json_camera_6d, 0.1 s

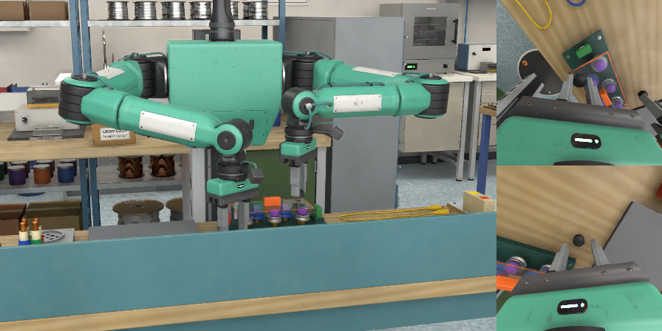R -30 143 1408, 0 97 23, -73 16 -66, 44. L 121 58 1565, 0 97 22, -46 20 -86, 25. Base. Camera 500, 0 -97 -23
{"right": {"position": [-0.030, 0.143, 1.408], "rotation": [0.679, 0.166, -0.715, -0.734, 0.160, -0.660], "gripper": 0.044}, "left": {"position": [0.121, 0.058, 1.565], "rotation": [0.886, 0.102, -0.452, -0.463, 0.200, -0.864], "gripper": 0.025}, "base": [0.000, 0.000, 0.000]}

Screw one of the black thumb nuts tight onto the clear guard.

{"right": {"position": [-0.031, 0.143, 1.408], "rotation": [0.679, 0.165, -0.715, -0.734, 0.160, -0.660], "gripper": 0.044}, "left": {"position": [0.121, 0.061, 1.566], "rotation": [0.886, 0.102, -0.452, -0.463, 0.200, -0.864], "gripper": 0.001}, "base": [0.000, 0.000, 0.000]}
